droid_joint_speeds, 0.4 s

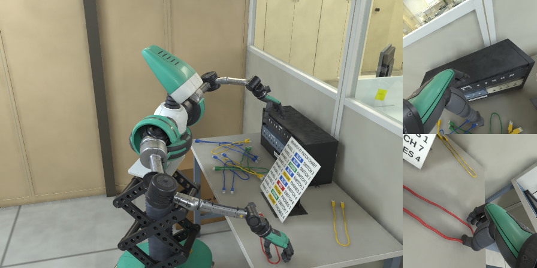R joints 75 67 -84 87 78 -35 4, 587 -350 775, 2 -1 -100, 95 32 2, 35, tips 15 23 124, 21 74 125, 4 73 125, -12 74 122, -27 76 109. L joints 158 80 -131 123 -108 82 -96, 492 341 1053, 14 -17 -98, -76 -64 0, 96, tips 15 12 123, 21 -106 124, 4 -106 125, -13 -107 122, -28 -104 102. Torso joints 211. Base. Camera 608 -1497 1776, -24 88 -41, 96 27 0

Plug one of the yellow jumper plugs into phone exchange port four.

[-0.06, 0.22, 0.01, 0.20, 0.01, 0.05, -0.01, 0.58, 0.002, -0.006, 0.003, 0.000, 0.000, 0.000, 0.000, 0.000, 0.000, 0.000, 0.000, 0.000, 0.000, 0.000, 0.000, 0.00, 0.00, 0.00, 0.00, 0.00, 0.00, 0.00, 0.00, 0.000, 0.000, 0.000, 0.000, 0.000, 0.000, 0.000, 0.000, 0.000, 0.000, 0.000, 0.000, 0.000, 0.000, 0.000, 0.000, 0.000, 0.000, 0.000]
